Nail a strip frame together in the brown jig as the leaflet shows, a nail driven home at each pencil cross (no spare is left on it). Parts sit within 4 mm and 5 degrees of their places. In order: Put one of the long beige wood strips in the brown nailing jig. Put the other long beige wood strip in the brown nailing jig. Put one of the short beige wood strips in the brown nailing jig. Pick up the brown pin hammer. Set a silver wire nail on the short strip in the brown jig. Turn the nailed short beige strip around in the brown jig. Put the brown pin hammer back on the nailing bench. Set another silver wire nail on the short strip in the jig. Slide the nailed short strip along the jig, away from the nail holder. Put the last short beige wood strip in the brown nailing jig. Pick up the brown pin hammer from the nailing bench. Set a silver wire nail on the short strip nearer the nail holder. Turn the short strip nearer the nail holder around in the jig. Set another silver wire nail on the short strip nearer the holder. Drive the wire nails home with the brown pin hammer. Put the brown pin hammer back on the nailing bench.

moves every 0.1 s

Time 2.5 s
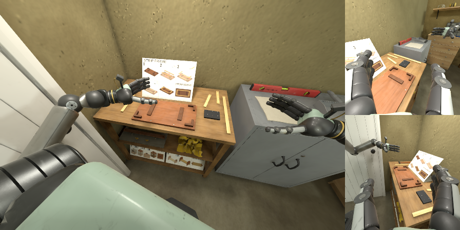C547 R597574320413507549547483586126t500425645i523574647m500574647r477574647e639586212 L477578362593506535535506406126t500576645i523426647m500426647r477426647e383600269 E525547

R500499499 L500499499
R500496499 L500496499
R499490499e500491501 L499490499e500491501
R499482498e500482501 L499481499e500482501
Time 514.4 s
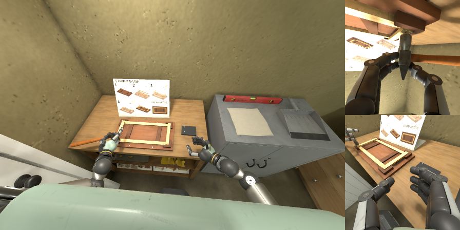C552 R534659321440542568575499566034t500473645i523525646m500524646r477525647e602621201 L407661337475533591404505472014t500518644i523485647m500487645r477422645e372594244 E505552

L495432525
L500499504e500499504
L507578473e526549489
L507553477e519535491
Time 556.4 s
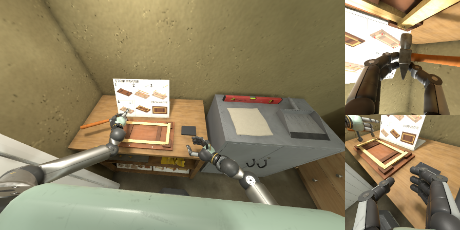C552 R534659321440542568575500566034t500473645i523525646m500524646r477525647e602621200 L408651376463534587409505459014t500518644i523486647m500487646r477422645e381600263 E505552

L503531490
L510572473
L500487500
L493428521e475465508
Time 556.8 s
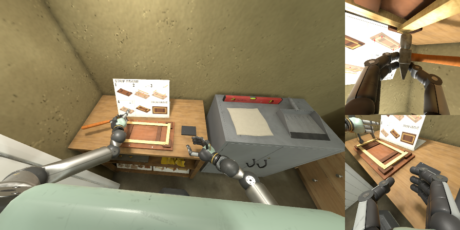C552 R534659321440542568575499566034t500473645i523525646m500524646r477525647e602621200 L409656374463534586409505459014t500518644i523486647m500487646r477422645e383603261 E505552

L497486506e495493504
L509575474e525533493
L505530486e510514496
L493428520e478468507
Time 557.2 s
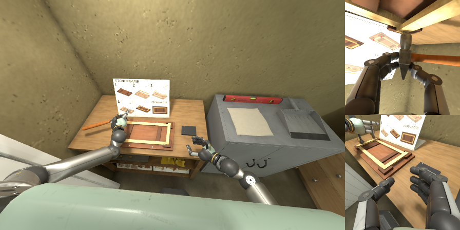C552 R534658321440542568575499566034t500473645i523525646m500524646r477525647e602621200 L409659373463534587409505459014t500518644i523486647m500487646r477422645e384604261 E505552

L494455517e485480506
L506552483e517523495
L509564475
L497461508
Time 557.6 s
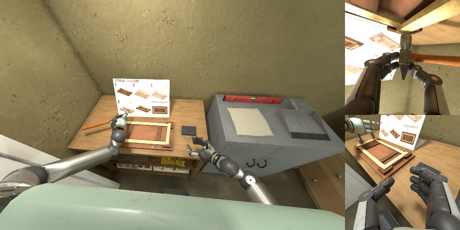C552 R534658321440542568575500566034t500473645i523525646m500524646r477525647e603621200 L409660373463533587409505459014t500518644i523486647m500487646r477422645e385605261 E505552

L493434521
L500506499
L510576473e525533493
L503508493e502503500
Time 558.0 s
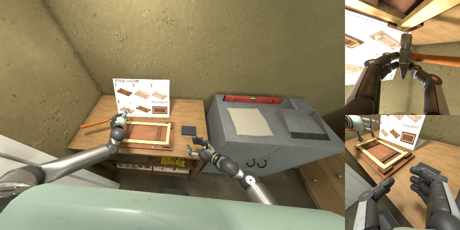C552 R534658320440542568575500566034t500473645i523525646m500524646r477525647e603621200 L409660373463533587409506459014t500518644i523486647m500487646r477422645e385605261 E505552

L493426521e475464508
L495471512e491487504
L508567478e523530493
L508549480e515523494
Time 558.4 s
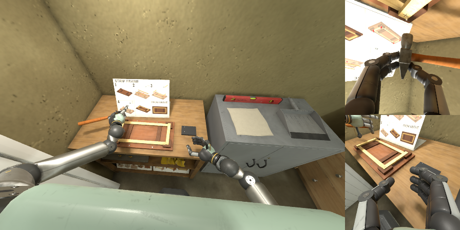C552 R534659320440543568575500566034t500473645i523525646m500524646r477525647e603621200 L409660373463535586409505459014t500518644i523486647m500487646r477422645e384604261 E505552

L495438516e481474506
L493442520
L503533489
L510573473
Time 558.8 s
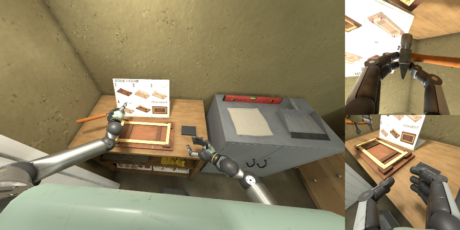C552 R534659320440542568575500566034t500473645i523525646m500524646r477525647e603621200 L408654375463535586409505459014t500518644i523486647m500487646r477422645e382601262 E505552

L500484501
L493428521e476465508
L498488505e496493504
L509574475e525532493
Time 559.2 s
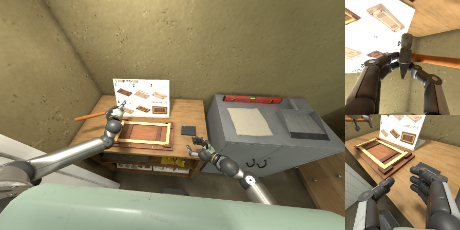C552 R534659321440542568575500566034t500473645i523525646m500524646r477525647e603621200 L407648377463534587409505459014t500518644i523486647m500487646r477422645e381599263 E505552

L505529487e509514496
L493427520e477468507
L490420528
L496461512
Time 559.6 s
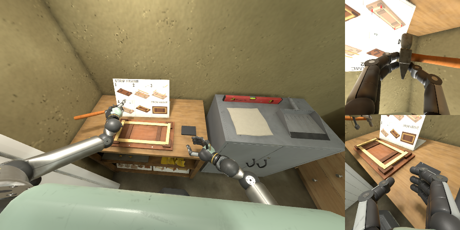C552 R534659321440542568575500566034t500473645i523525646m500524646r477525647e603621200 L406640380463534587409505459014t500518644i523486647m500487646r477422645e378595264 E505552

hold
hold
hold
hold
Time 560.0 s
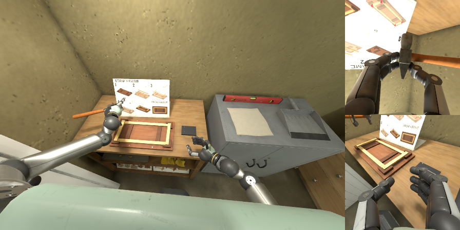C552 R534658320440542568575499566034t500473645i523525646m500524646r477525647e603621200 L406638380463534587409505459014t500518644i523486647m500487646r477422645e378594263 E505552

L507562480499500499500
L512604466499500498500
L505530487499500498500e507511497
L493428521e475464508
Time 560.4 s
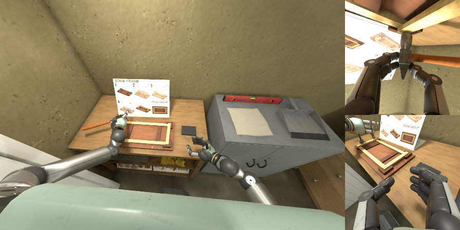C552 R534658321440542568575499566034t500473645i523525646m500524646r477525647e602621201 L409658374464536586409507459014t500518644i523486647m500487646r477422645e383603262 E505552

L496474511
L509571476
L507540483499501501500
L494433518e479470506
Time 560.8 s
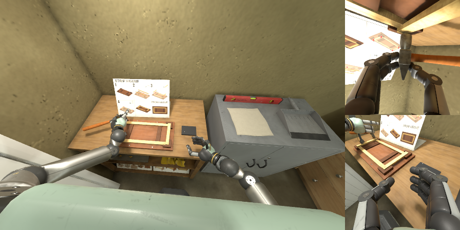C552 R534658321440542568575500566034t500473645i523525646m500524646r477525647e603621200 L409660373464536586409507459014t500518644i523486647m500487646r477422645e383604261 E505552

L495457515e485479506
L506553482e518523496
L509558478e518525495
L496449513e485478505
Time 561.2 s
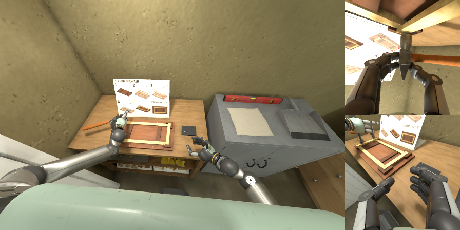C552 R534658321440542568575500566034t500473645i523525646m500524646r477525647e603621200 L409660373464536586409507459014t500518644i523486647m500487646r477422645e384603261 E505552

L495445518
L503532489
L509566475
L499471506
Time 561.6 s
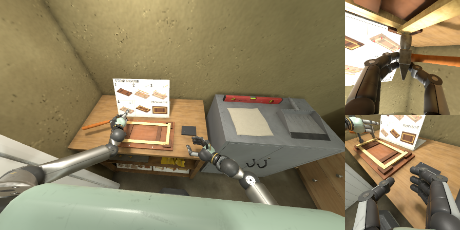C552 R534658321440542568575500566034t500473645i523525646m500524646r477525647e603621200 L408660373464535586409507459014t500518644i523486647m500487645r477422645e384604261 E505552

L495437519
L500508498e503503502
L509571475e522530495
L501495499e499498501
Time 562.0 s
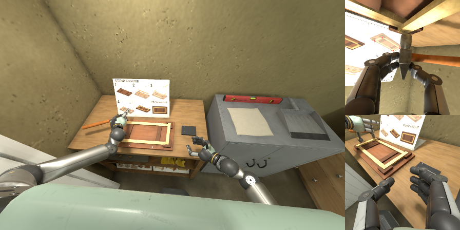C552 R534658320440542568575500566034t500473645i523525646m500524646r477525647e603621200 L409660374464535586409508459014t500518644i523486647m500487646r477422645e384604261 E505552

L493431519e477467506
L497489505e497496502
L509572475e524533494
L505520490e507510498
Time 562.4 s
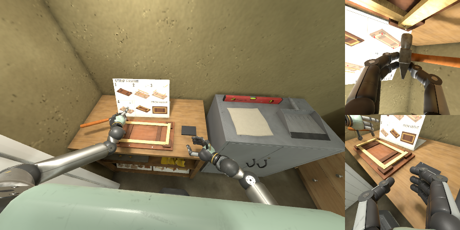C552 R534658320440542568575500566034t500473645i523525646m500524646r477525647e603621200 L409660373464535586409508459014t500518644i523486647m500486646r477422645e384603261 E505552

L494429520e478467506
L496474511e492488504
L508569477e523531494
L507541483e513519496
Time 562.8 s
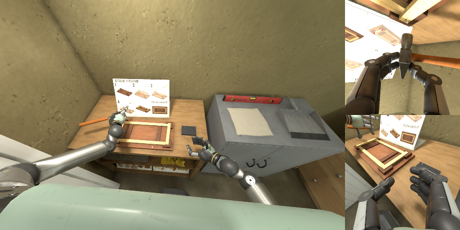C552 R534659320440542568575500566034t500473645i523525646m500524646r477525647e603621200 L409661374464536586409507459014t500518644i523486647m500486646r477422645e384603261 E505552

L494432518e479470506
L495458515e486481505
L506554482e519524495
L509555478e518525495
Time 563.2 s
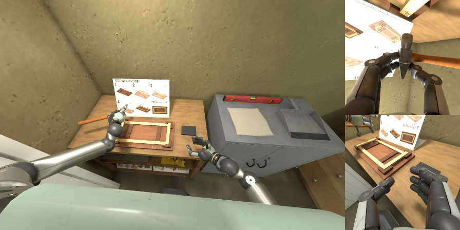C552 R534659320440543568575500566034t500473645i523525646m500524646r477525647e603621200 L408659374464537586409507459014t500518644i523486647m500487646r477422645e383602262 E505552

L496447513e484477504
L494443519
L502526492
L510571474
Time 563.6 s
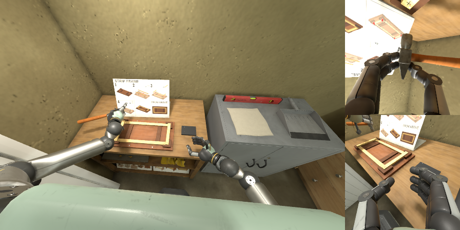C552 R534659320440542568575500566034t500473645i523525646m500524646r477525647e603621200 L408655375464537586409507459014t500518644i523486647m500487646r477422645e382601262 E505552

L499481503
L493433520e477467507
L498496503e499497503
L509574474e525533494
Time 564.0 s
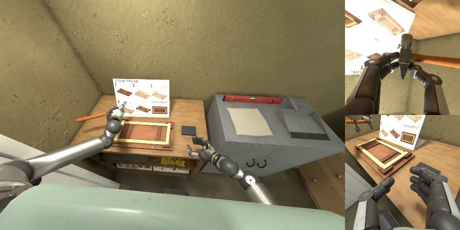C552 R534659321440542568575500566034t500473645i523525646m500524646r477525647e603621200 L407651377464536586409507459014t500518644i523486647m500486646r477422645e380598263 E505552

L504517491e506509498
L494429520e476466506
L495470513e491487504
L507568478e523531494
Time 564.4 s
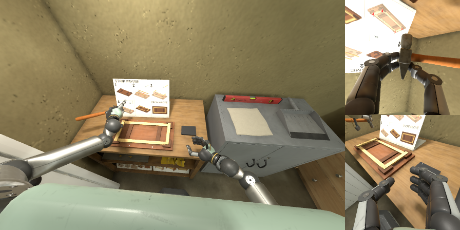C552 R534659321440542568575500566034t500473645i523525646m500524646r477525647e603621200 L407647378464536586409507459014t500518644i523486647m500486646r477422645e379597263 E505552

L508547480e515522496
L495436516e481472505
L494449518e484477505
L503537488e513518497
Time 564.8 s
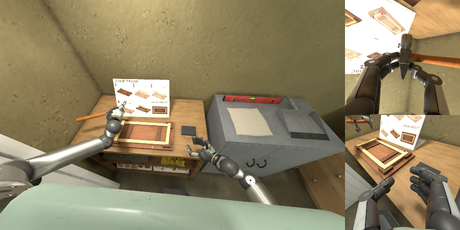C552 R534659321440542568575499566034t500473645i523525646m500524646r477525647e603621200 L407646379464535586409507459014t500518644i523486647m500487646r477422645e379597264 E505552

L510568475e522531494
L499472505e492489503
L493432521e477468506
L498497503e500499501
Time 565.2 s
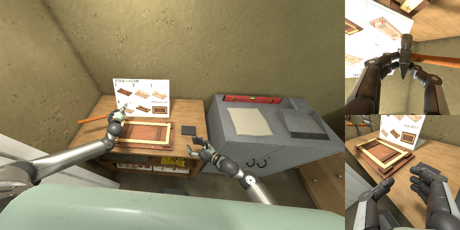C552 R534658321440542568575500566034t500473645i523525646m500524646r477525647e603621200 L407646378464536586409507459014t500518644i523486647m500487646r477422645e379596264 E505552

L509576474e526534493
L504518490e506509498
L493426520e476466506
L490422527e477465507
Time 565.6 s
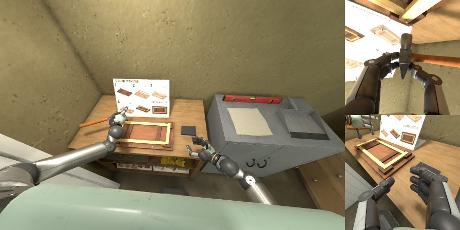C552 R534659321440542568575500566034t500473645i523525646m500524646r477525647e602621201 L407648378464536586409507459014t500518644i523486647m500487646r477422645e379597264 E505552

L496466511
hold
L501495498
hold
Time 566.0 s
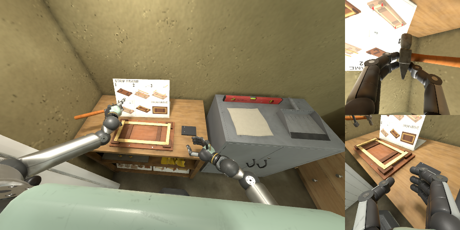C552 R534659320440542568575500566034t500473645i523525646m500524646r477525647e603621200 L406640380464536586409507459014t500518644i523486647m500487646r477422645e377593263 E505552

hold
L508560480499499500500
L513601466498499501500
L506527488498499501500
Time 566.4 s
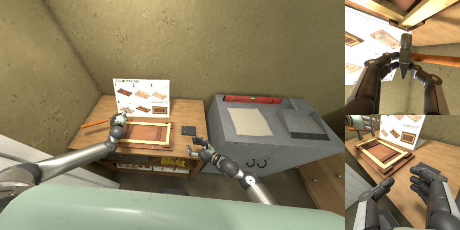C552 R534659320440543568575500566034t500473645i523525646m500524646r477525647e603621200 L409661373463537586409507458014t500518644i523486647m500486646r477422645e384604262 E505552

L493428521e477467508
L495473511e490486506
L507569477e522529495
L507540483499501501500e512518496
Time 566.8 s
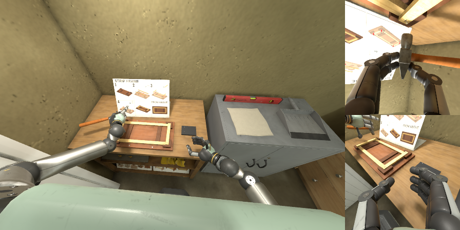C552 R534659320440543568575500566034t500473645i523525646m500524646r477525647e603621200 L409661374463538585410506457014t500518644i523486647m500486646r477422645e384603262 E505552

L495432519e479470505
L495458515
L506555482
L509556478
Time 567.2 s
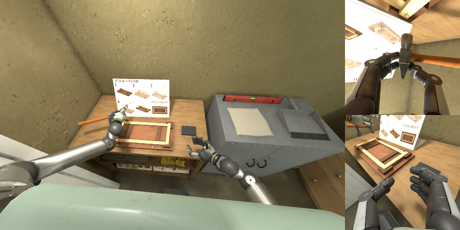C552 R534659320440542568575500566034t500473645i523525646m500524646r477525647e603621200 L408660374463539584409505458014t500518644i523486647m500487646r477422645e383602263 E505552

L496446514
L494444518
L503531490e510512500
L509566476
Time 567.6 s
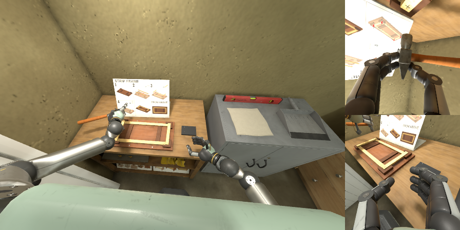C552 R534659320440542568575500566034t500473645i523525646m500524646r477525647e603621200 L408656375463538584410505458014t500518644i523486647m500487646r477422645e382601263 E505552

L498472506
L494436519
L500510497
L509571475
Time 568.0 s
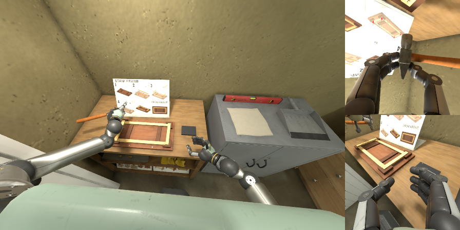C552 R534659320440542568575500566034t500473645i523525646m500524646r477525647e603621200 L408654376463538585410505458014t500518644i523486647m500487646r477422645e381600263 E505552

L501495498e499497502
L494431520e477466508
L497489506e497495503
L509571475e524532494
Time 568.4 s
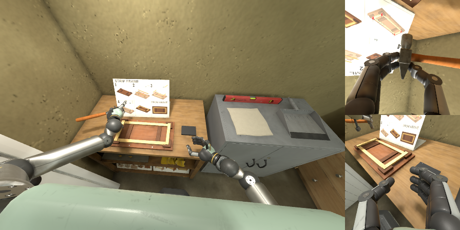C552 R534659321440542568575500566034t500473645i523525646m500524646r477525647e603621200 L407650378463538585410506458014t500518644i523486647m500486646r477422645e380598264 E505552

L504520489e506509498
L494429520e477467506
L496472512
L507566478
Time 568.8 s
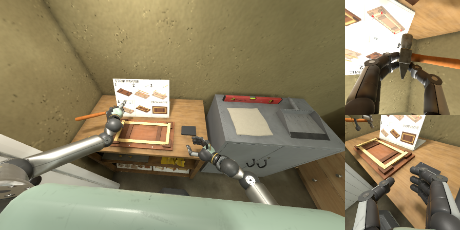C552 R534659321440542568575500566034t500473645i523525646m500524646r477525647e603621200 L407648378463537585410506458014t500518644i523486647m500486646r477422645e380597265 E505552

L506539483
L494433518
L495457515e486479506
L506553482e517522498
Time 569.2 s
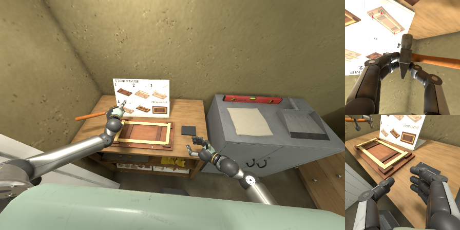C552 R534659321440542568575500566034t500473645i523525646m500524646r477525647e603621200 L407646379463537585410506458014t500518644i523487647m500487646r477422645e379596264 E505552

L509556478e517524496
L495445515e484477504
L494445519e482474505
L503532489e511515498
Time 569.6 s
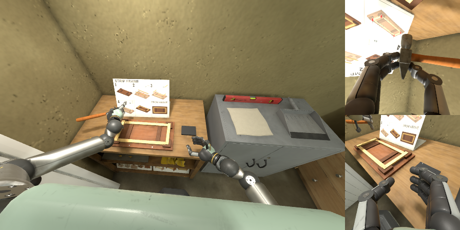C552 R534659321440542568575500566034t500473645i523525646m500524646r477525647e603621200 L407646379463537585410505458014t500518644i523486647m500487646r477422645e379596265 E505552

L509565475
L499472505
L493435520
L500508498
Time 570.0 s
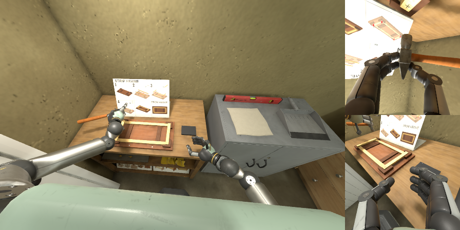C552 R534658321440542568575500566034t500473645i523525646m500524646r477525647e603621200 L407646378463537585410505458014t500518644i523486647m500487646r477422645e379596264 E505552

L509571475e523531496
L502497498e499498502
L493430521e477466506
L497488506e497495502
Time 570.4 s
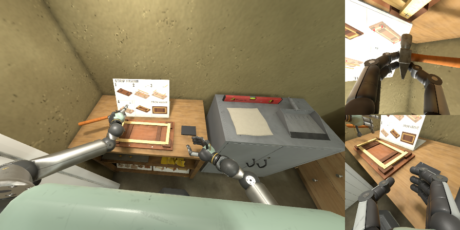C552 R534658321440542568575500566034t500473645i523525646m500524646r477525647e602621200 L407647378463538585409505458014t500518644i523486647m500487646r477422645e379596265 E505552

L508572475e524532494
L504520489e507510498
L493428520e477467505
L496472512e491488504
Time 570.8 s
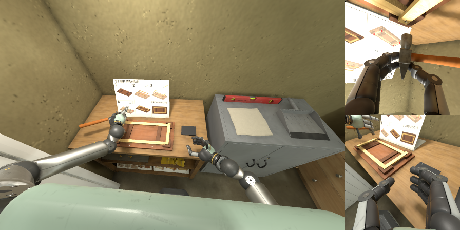C552 R534659321440542568575500566034t500473645i523525646m500524646r477525647e602621201 L407649378463538585409505458014t500518644i523486647m500487646r477422645e379597265 E505552

L508566478e522530496
L507540483
L493430519
L494456515
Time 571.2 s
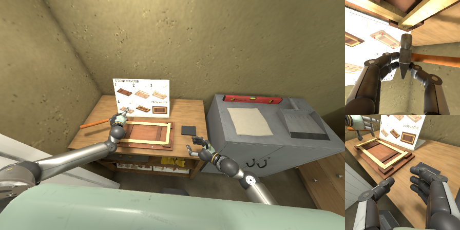C552 R534658321440542568575500566034t500473645i523525646m500524646r477525647e602621200 L407650377463538585409505458014t500518644i523486647m500487646r477422645e380597265 E505552

L506555481
L508555479e517524497
L496450513e485476506
L491418527
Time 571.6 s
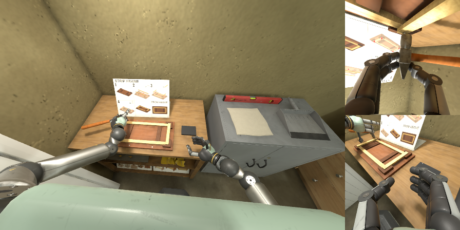C552 R534658321440542568575500566034t500473645i523525646m500524646r477525647e603621200 L408654376463538585409505458014t500518644i523486647m500487646r477422645e381599265 E505552

L493443518
L500487501
hold
hold
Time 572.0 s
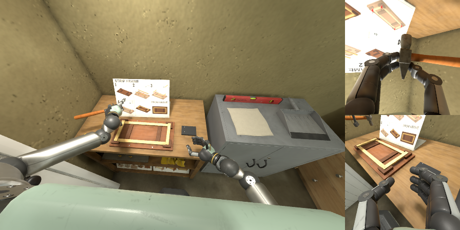C552 R534659320440542568575500566034t500473645i523525646m500524646r477525647e603621200 L406640380463538585409505458014t500518644i523486647m500487646r477422645e377592265 E505552

L501497499
hold
L501496500498500500500
L501495501496499499500
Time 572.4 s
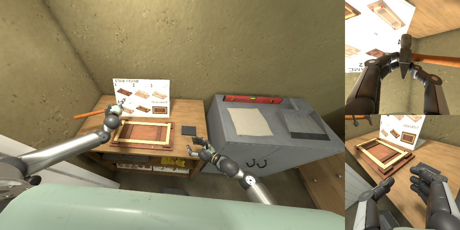C552 R534659320440542568575500566034t500473645i523525646m500524646r477525647e603621200 L407640380463539584409505458014t500518644i523486647m500487646r477422645e377592265 E505552

L500494501496499499500
L500495500497499499500
L500497499498500499500
L501498499499500500500
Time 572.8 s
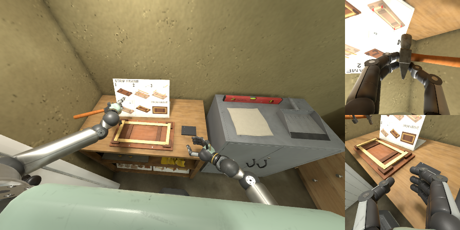C552 R534659320440542568575500566034t500473645i523525646m500524646r477525647e603621200 L406639381463544582410505457014t500518644i523486647m500487646r477422645e376591264 E505552

hold
hold
L506544484
L512589469
